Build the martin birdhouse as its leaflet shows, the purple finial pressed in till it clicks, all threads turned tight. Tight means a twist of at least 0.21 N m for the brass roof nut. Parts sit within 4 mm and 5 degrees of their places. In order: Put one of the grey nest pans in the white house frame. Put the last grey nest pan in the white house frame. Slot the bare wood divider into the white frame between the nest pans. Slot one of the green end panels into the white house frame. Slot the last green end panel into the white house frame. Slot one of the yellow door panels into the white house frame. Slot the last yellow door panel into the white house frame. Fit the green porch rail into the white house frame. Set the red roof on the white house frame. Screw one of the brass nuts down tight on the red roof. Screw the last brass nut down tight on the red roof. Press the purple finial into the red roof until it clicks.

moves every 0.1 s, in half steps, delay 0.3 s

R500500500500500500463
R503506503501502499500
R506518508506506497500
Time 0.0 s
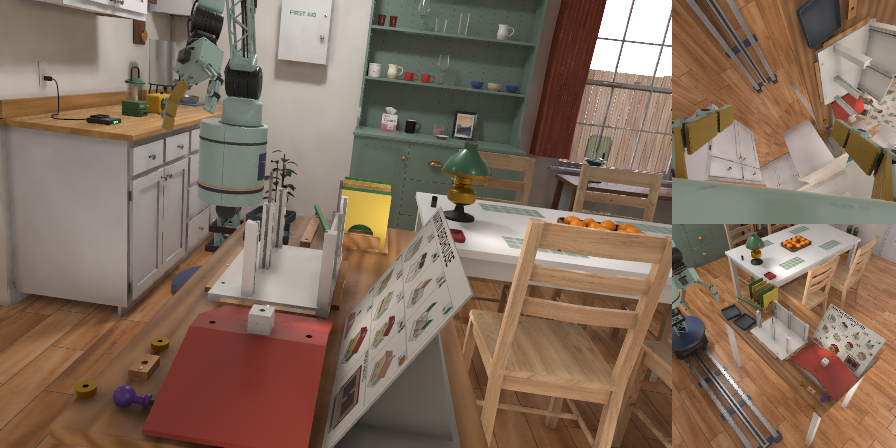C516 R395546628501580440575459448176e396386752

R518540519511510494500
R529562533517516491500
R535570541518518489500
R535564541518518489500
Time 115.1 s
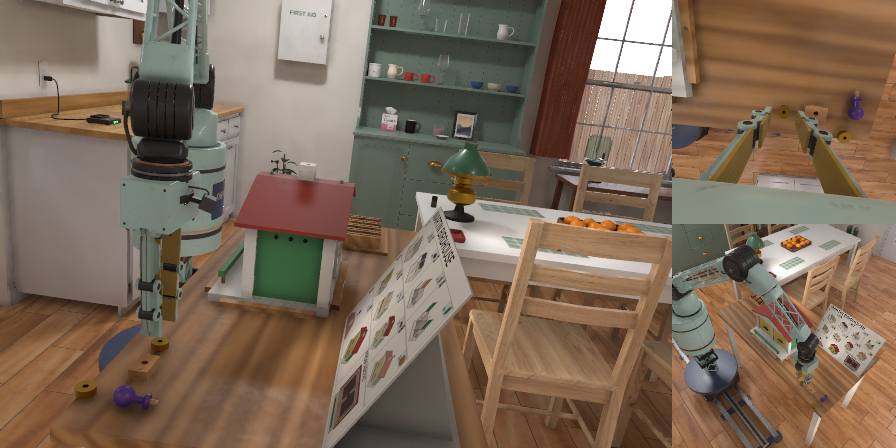C516 R432605455500600500486500401048e413441540

R500512500
R500524500
R501538499
R503538500
R503534500
R500526500
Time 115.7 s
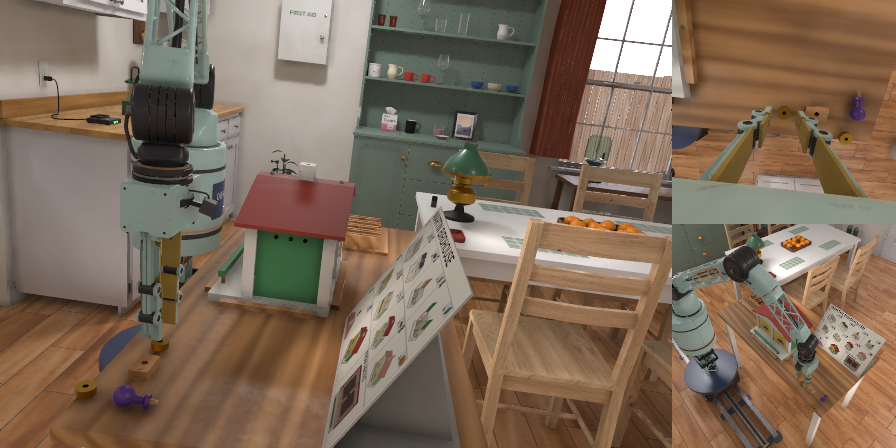C516 R432608455500600500486500401048e413443539

R499512499
R500504500
hold
R500500500499500499473
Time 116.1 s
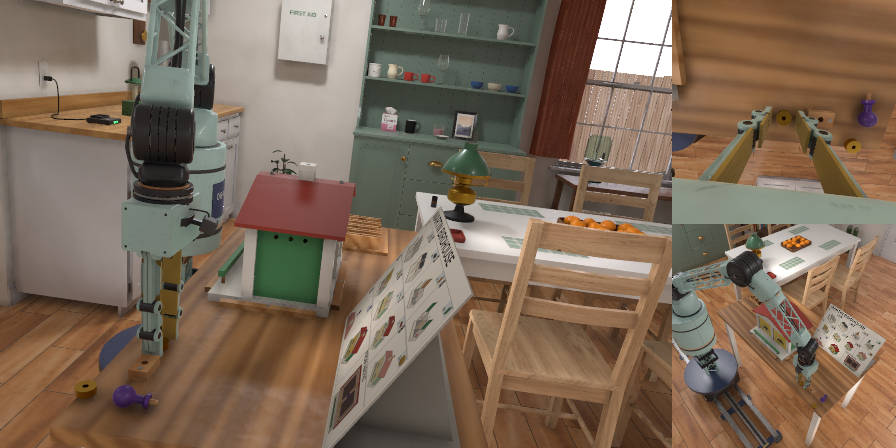C516 R432615455500600501486501401048e414447537

hold
hold
hold
hold
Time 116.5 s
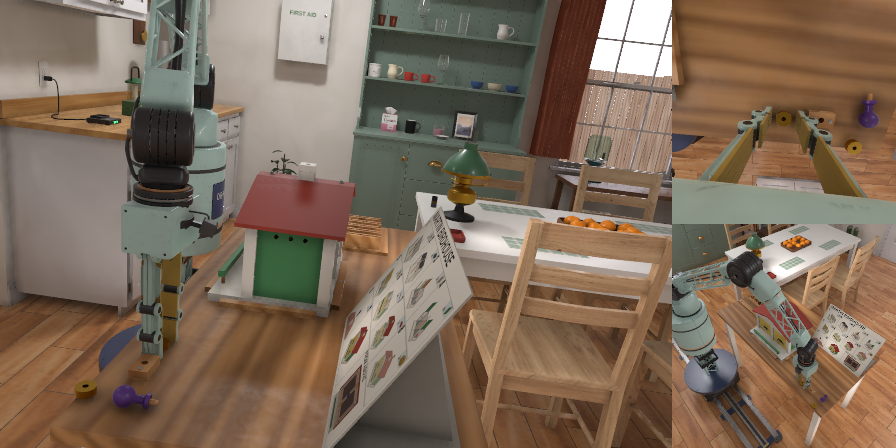C516 R432615455500600500486500401047e414447537

hold
R500500500500500500492
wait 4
R501482501500498500500
R503460508500496500500
R508432527500486500500
R513422548501476501500
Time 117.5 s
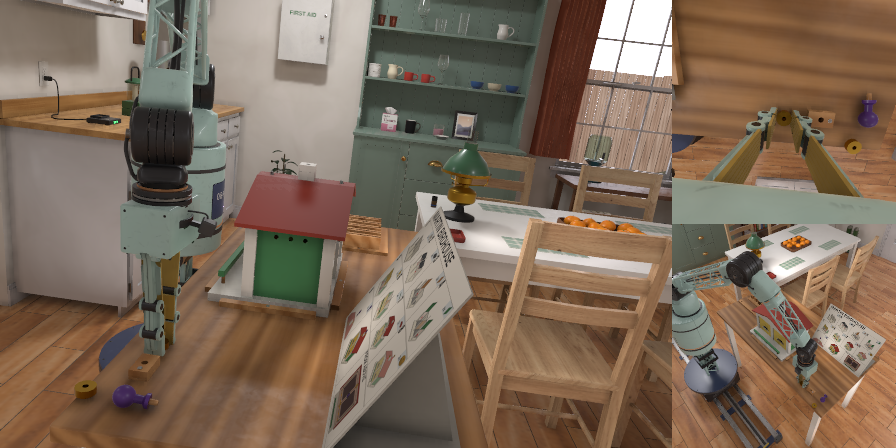C516 R432615455501600500486500401028e414447537

R521416566501466501500
R525418576503460503500
R527422580504458501500
R525422581504458501500
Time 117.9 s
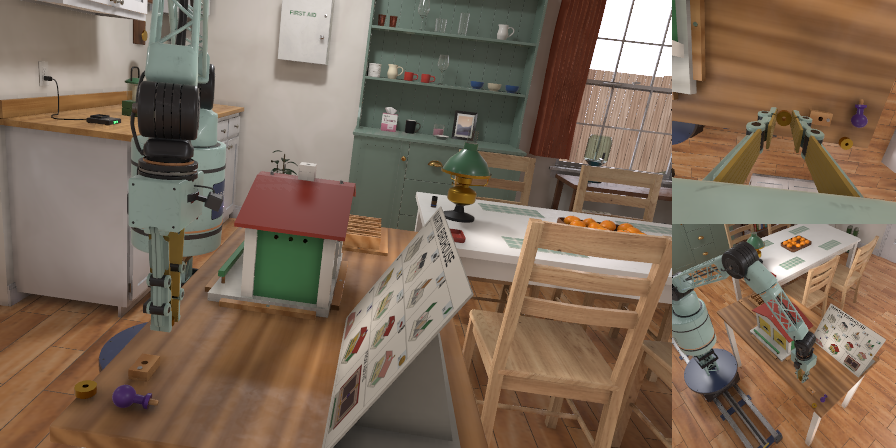C516 R433604460501600499496499400028e414436543

R524422580504458501500
R525420581506458500500
R525422581507456501500
R525424584506456500500
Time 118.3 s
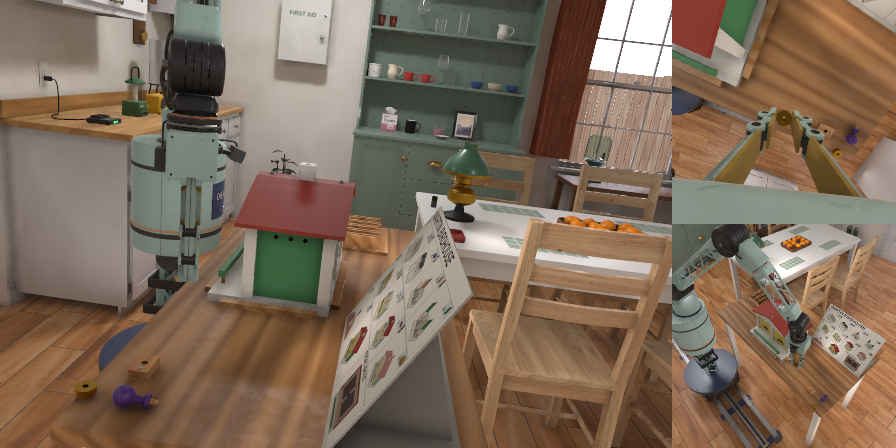C516 R439587476500600498525498403028e417418558

R528426587504454501500
R528432590504454501500
R531436592504452501500
R530444594504450501500
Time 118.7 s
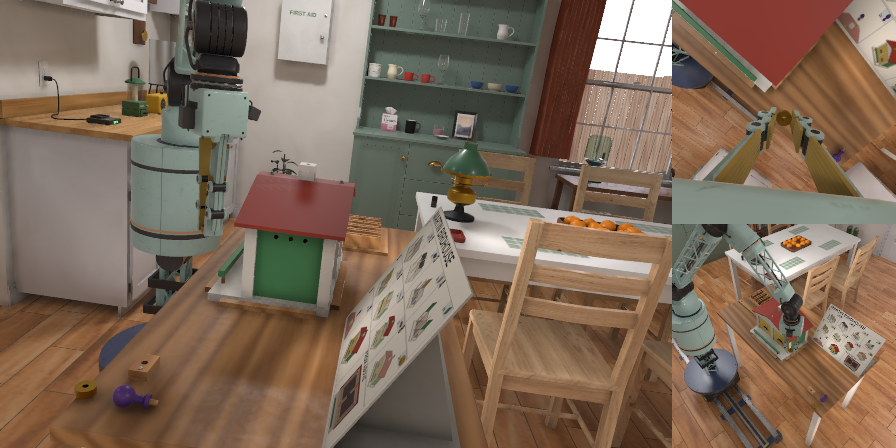C516 R444571493501600498553498415028e418403574

R532450598504448501500
R532454601506446500500
R532458604506444500500
R532460604506444500500
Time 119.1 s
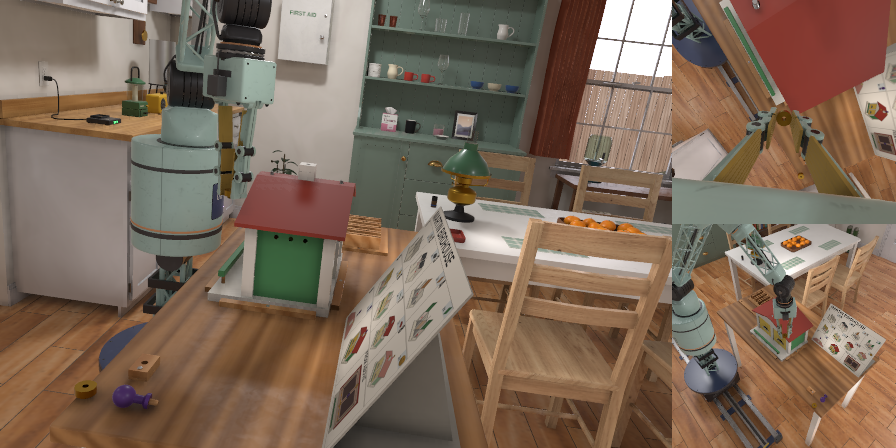C516 R450558511500600498579499438028e419390591

R533464602504446501500
R533466599504448501500
R528472590506452500500
R525482576506460500500
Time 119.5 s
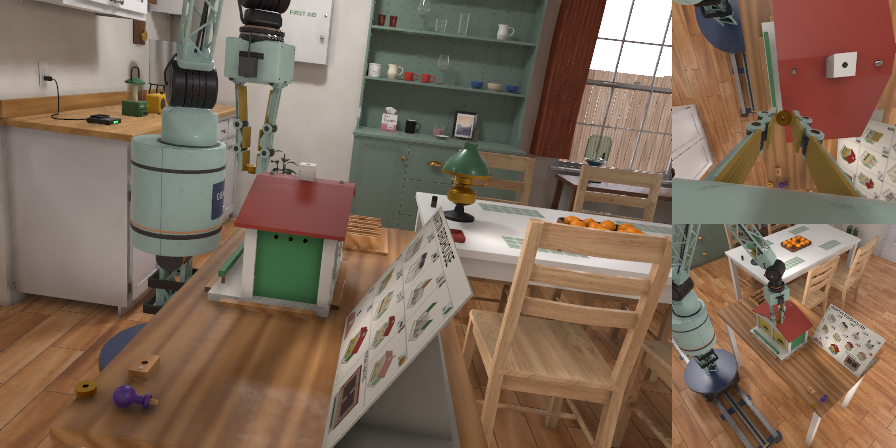C516 R456549533500600498596499473028e419381608

R516504548504474498500
R509522522504486498500
R503522506
R501510501
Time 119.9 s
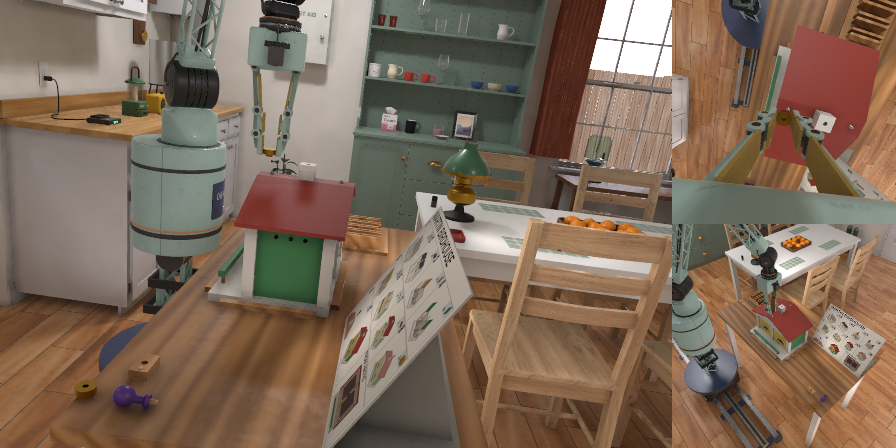C516 R462543551499600498600501507028e418375623

hold
hold
hold
hold
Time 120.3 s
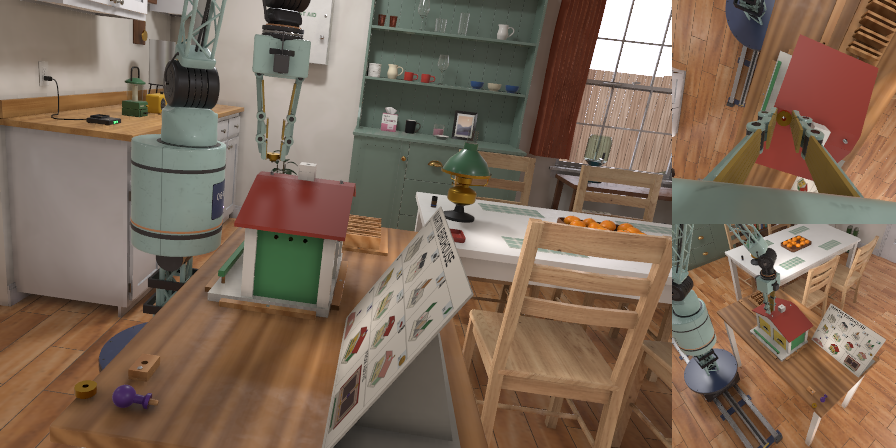C516 R464547554500600500599500513028e420376621

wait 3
R501506493
R502514486
R502518480
R502518483
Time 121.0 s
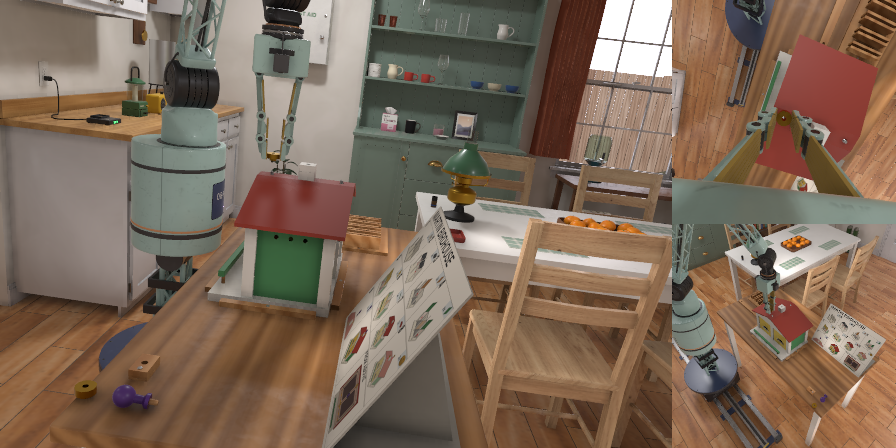C516 R464546554500600500599500513028e420375622

R502514489
R501512493
R500512497
R500512500
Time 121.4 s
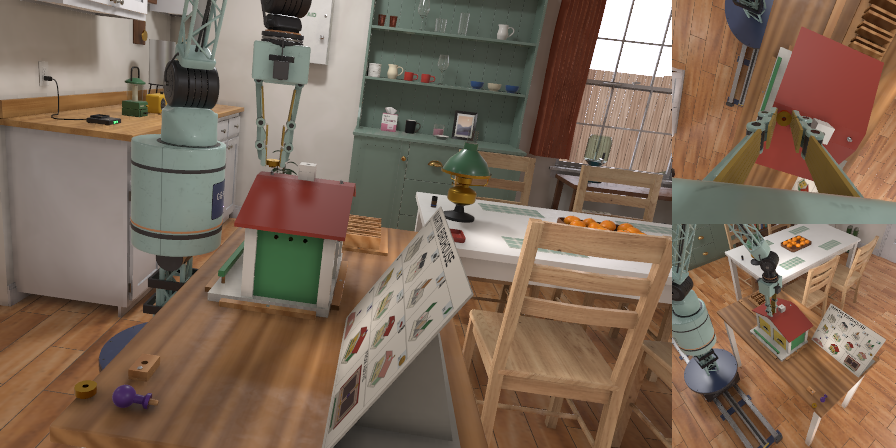C516 R464550551500600501599500513028e422378617

hold
R500502500
hold
hold
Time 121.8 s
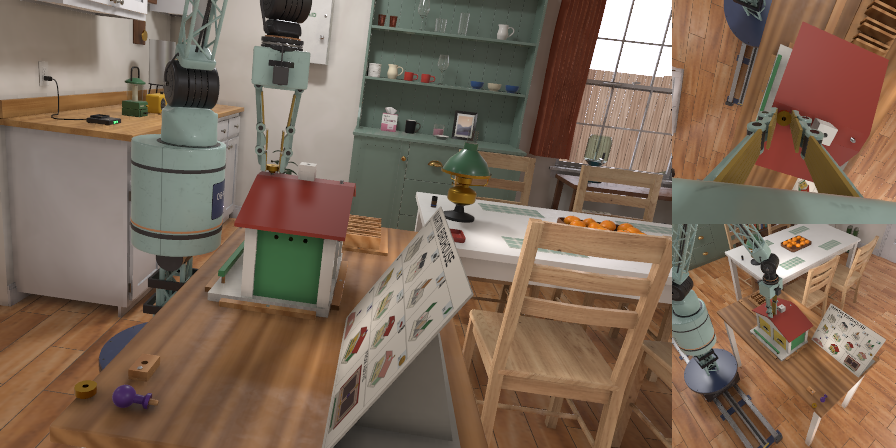C516 R464553550500600500599500513027e423379615

hold
R500502500500506500500
R500502500500534500500
R500502500500564500500
R500502500500582500500
R500502500500584500500
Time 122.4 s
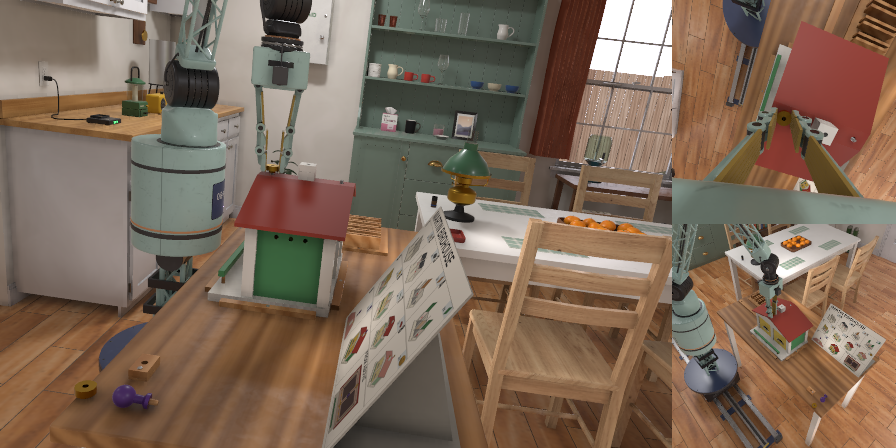C516 R464553550500600500600500509027e423379615

R500502500500584500500
R500502500500584500500
R500502500500584500500
R499502501500584500500
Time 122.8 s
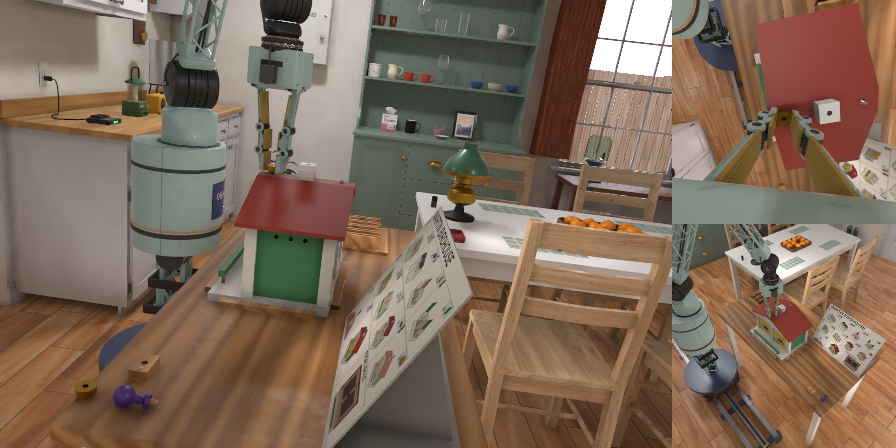C516 R464553550500600500589500454027e423379615

R499502501500584500500
R499502501500584500500
R499502501500584500500
R499502501500584500500
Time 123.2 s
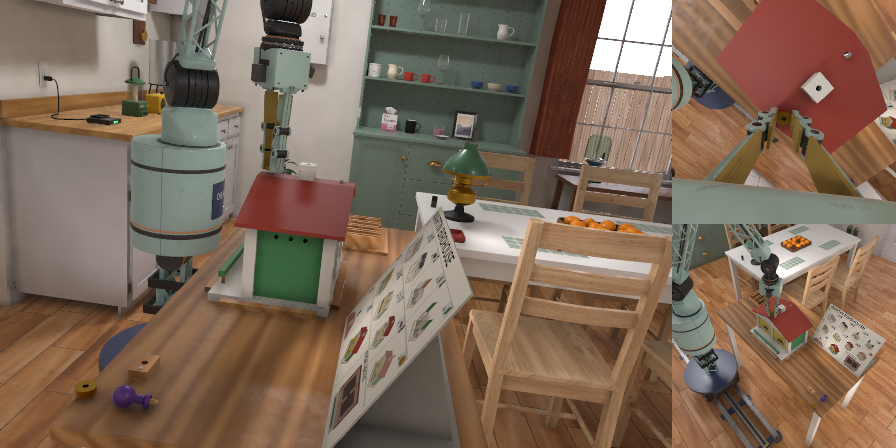C516 R464553550500600500547500412027e423379615

R499502501500584500500
R499502501500584500500
R499502501500584500500
R499500501500584500500
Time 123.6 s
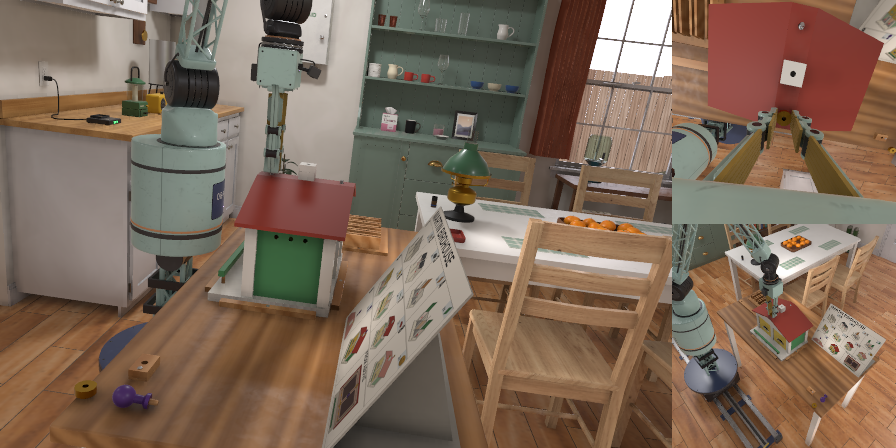C516 R464553550500600500488500401027e423379615

R499500501500584500500
R499500501500584500500
R499500501500584500500
R500500503500584500500
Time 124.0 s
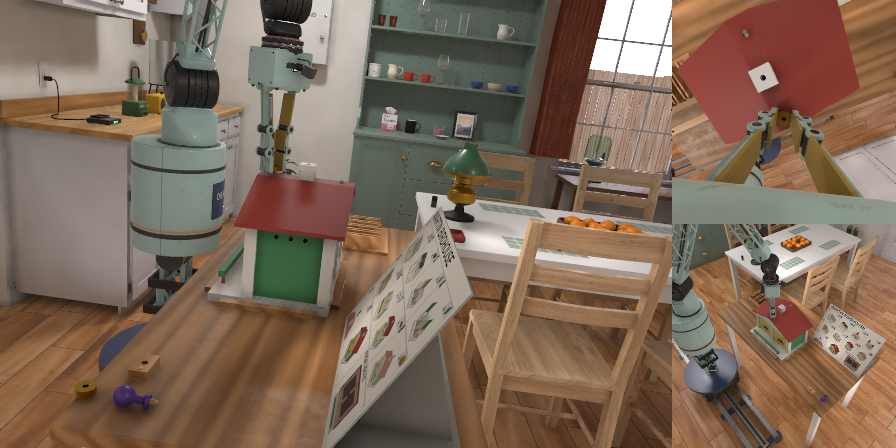C516 R464553550500600500434500425027e423379615

R500500503500584500500
R500500503500584500500
R499500501500584500500
R500500503500584500500
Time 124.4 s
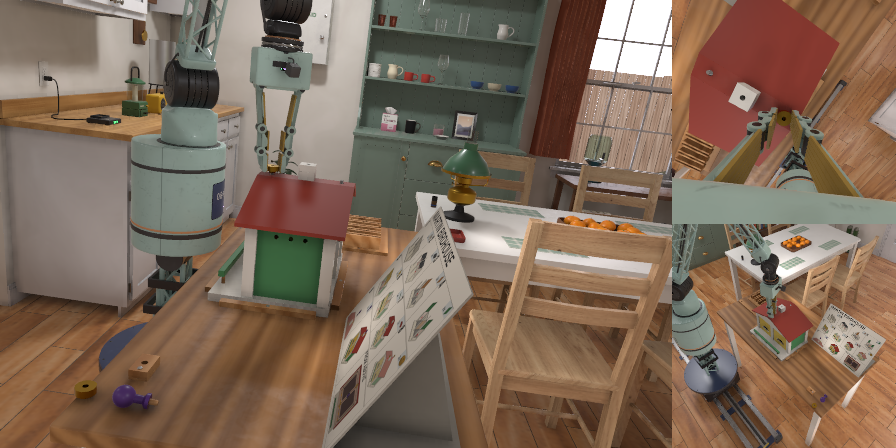C516 R464553550500600500403500476027e423379615

R501500501500584500500
R501500501500584500500
R501500501501584499500
R501500501500584497500
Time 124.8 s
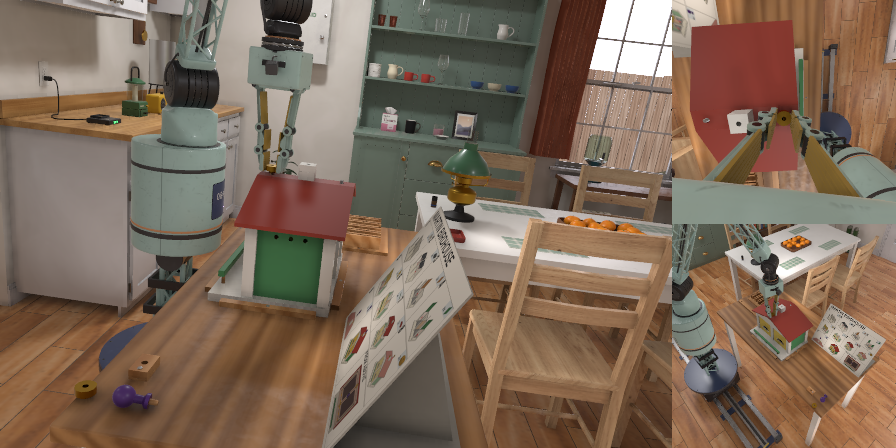C516 R464553550500600500407500536027e423379615

R501500501500584500500
R501500501500584500500
R501500501500584500500
R500500500500584497500
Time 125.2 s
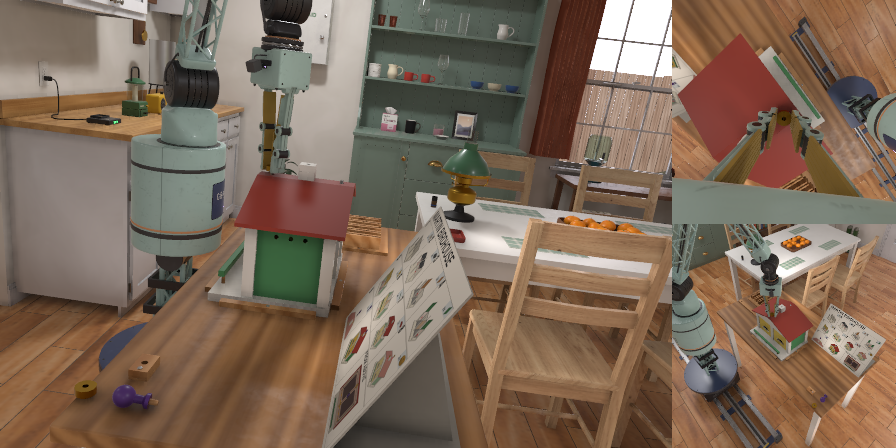C516 R464553550500600500443500582027e423379615

R500500500500582497500
R500500500499584499500
R501500501500584500500
R501500501500582500500
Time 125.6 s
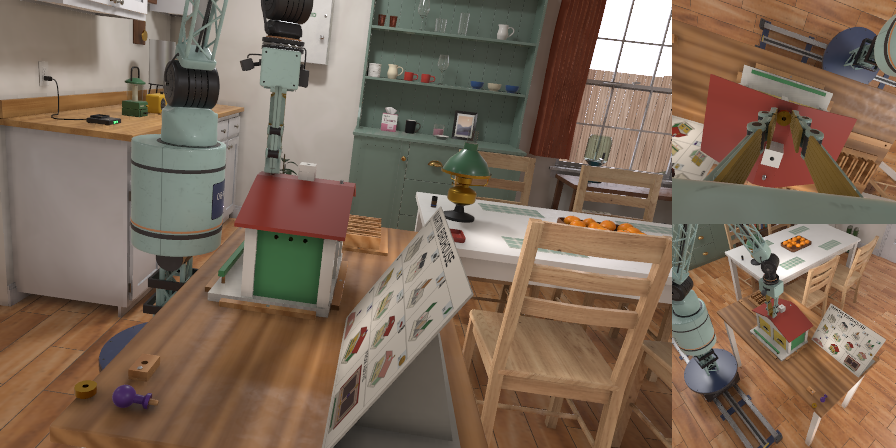C516 R464553550500600500500500600027e423379615

R500500500500560500500
R500500500500530500500
hold
hold
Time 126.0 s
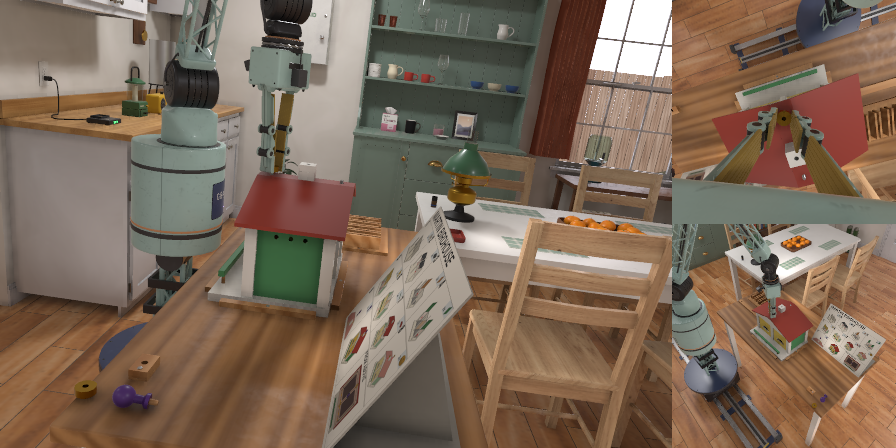C516 R464553550500600500556500583027e423379615

R500500500500500500512
hold
hold
hold
hold
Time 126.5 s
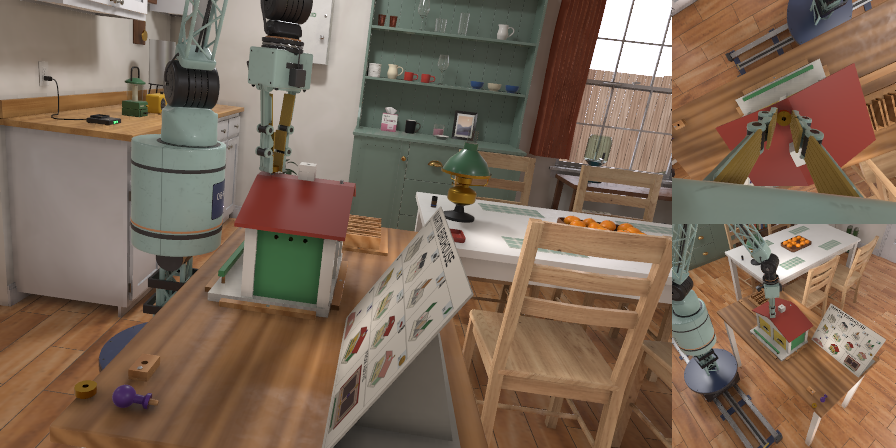C516 R464553550500600500562500579027e423379615

hold
R500500500500492500500
R500500500500462500500
R500500500500434500500
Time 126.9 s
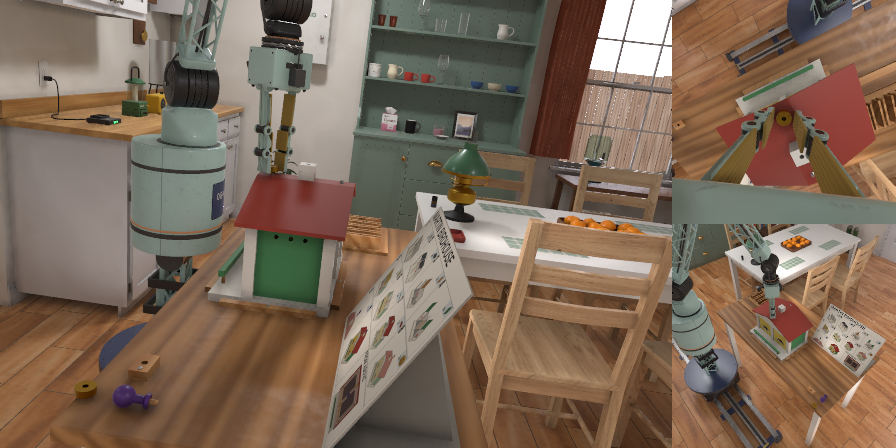C516 R464553550500600500562500579039e423379615

R500500500500420500500
R500500500500416500500
R500500500500416500500
R500500500500416500500
